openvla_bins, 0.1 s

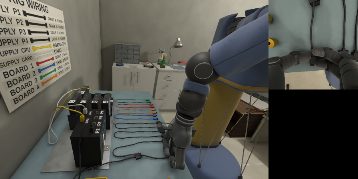R 144 267 474, -13 91 40, 4 -40 91, 6, tips 0 -18 159, 15 6 161, -15 15 160. Base. Camera 1231, 7 -91 -41

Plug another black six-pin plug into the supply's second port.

128 128 128 128 128 128 0 128 131 126 128 125 126 128 125 126 128 128 128
